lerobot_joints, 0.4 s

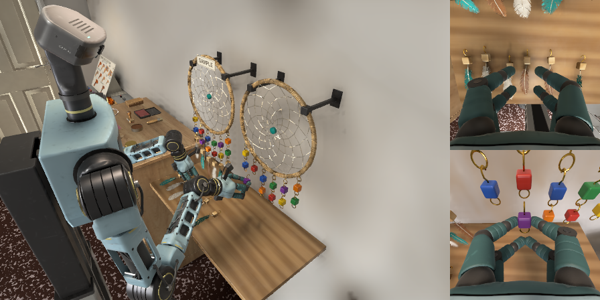R joints 3 14 -44 115 -29 -55 135, 509 -29 204, 89 17 -42, 18 -98 0, 14, tips 19 -16 130, 19 15 130, -19 6 128, -19 -6 128. L joints -10 21 -15 127 9 -98 124, 379 217 110, 25 4 -97, 19 -98 1, 29, tips 19 23 131, 19 -23 131, -19 -23 131, -19 23 131. Torso joints 866. Base. Camera 100 -715 874, 37 76 -54, 90 -44 -1
{"right_j1.pos": 3.3, "right_j2.pos": 14.0, "right_j3.pos": -43.6, "right_j4.pos": 114.6, "right_j5.pos": -28.8, "right_j6.pos": -55.3, "right_j7.pos": 134.6, "right_grip.pos": 13, "right_thumb_x.pos": 18.5, "right_thumb_y.pos": -15.8, "right_thumb_z.pos": 130.3, "right_index_x.pos": 18.6, "right_index_y.pos": 14.7, "right_index_z.pos": 130.3, "right_middle_x.pos": -18.6, "right_middle_y.pos": 6.0, "right_middle_z.pos": 127.6, "right_ring_x.pos": -18.6, "right_ring_y.pos": -5.6, "right_ring_z.pos": 127.6, "left_j1.pos": -10.0, "left_j2.pos": 20.7, "left_j3.pos": -15.1, "left_j4.pos": 126.7, "left_j5.pos": 9.4, "left_j6.pos": -97.7, "left_j7.pos": 124.5, "left_grip.pos": 26, "left_thumb_x.pos": 18.6, "left_thumb_y.pos": 22.6, "left_thumb_z.pos": 130.9, "left_index_x.pos": 18.6, "left_index_y.pos": -22.8, "left_index_z.pos": 130.8, "left_middle_x.pos": -18.6, "left_middle_y.pos": -22.7, "left_middle_z.pos": 130.8, "left_ring_x.pos": -18.6, "left_ring_y.pos": 22.8, "left_ring_z.pos": 131.0, "t1.pos": 866.3, "forward.pos": 0.0, "left.pos": 0.0, "turn_left.pos": 0.0}

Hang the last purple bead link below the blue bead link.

{"right_j1.pos": 6.5, "right_j2.pos": 12.1, "right_j3.pos": -42.8, "right_j4.pos": 110.7, "right_j5.pos": -27.0, "right_j6.pos": -54.5, "right_j7.pos": 133.7, "right_grip.pos": 0, "right_thumb_x.pos": 18.5, "right_thumb_y.pos": -4.8, "right_thumb_z.pos": 126.3, "right_index_x.pos": 18.6, "right_index_y.pos": -3.3, "right_index_z.pos": 122.2, "right_middle_x.pos": -18.6, "right_middle_y.pos": -2.1, "right_middle_z.pos": 123.7, "right_ring_x.pos": -18.6, "right_ring_y.pos": 2.6, "right_ring_z.pos": 123.6, "left_j1.pos": -10.0, "left_j2.pos": 20.8, "left_j3.pos": -15.1, "left_j4.pos": 126.7, "left_j5.pos": 9.4, "left_j6.pos": -97.6, "left_j7.pos": 124.5, "left_grip.pos": 26, "left_thumb_x.pos": 18.6, "left_thumb_y.pos": 23.3, "left_thumb_z.pos": 131.0, "left_index_x.pos": 18.6, "left_index_y.pos": -22.8, "left_index_z.pos": 130.9, "left_middle_x.pos": -18.6, "left_middle_y.pos": -22.7, "left_middle_z.pos": 130.9, "left_ring_x.pos": -18.6, "left_ring_y.pos": 22.7, "left_ring_z.pos": 131.0, "t1.pos": 866.3, "forward.pos": 0.1, "left.pos": -0.1, "turn_left.pos": 0.0}
